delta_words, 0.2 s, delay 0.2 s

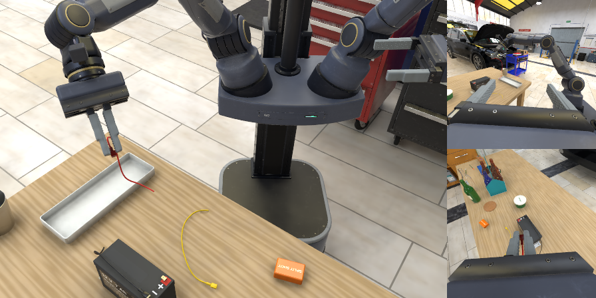R -192 478 523, 33 68 -65, -89 1 -45, 9. L 329 425 730, -100 7 7, 7 0 100, 110. Camera 779, 0 68 74, 100 0 0

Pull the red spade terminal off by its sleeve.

R left 57 down 17 away 76 tipaway 1 cw 13 tipleft 1 close 9 L right 0 tipaway 0
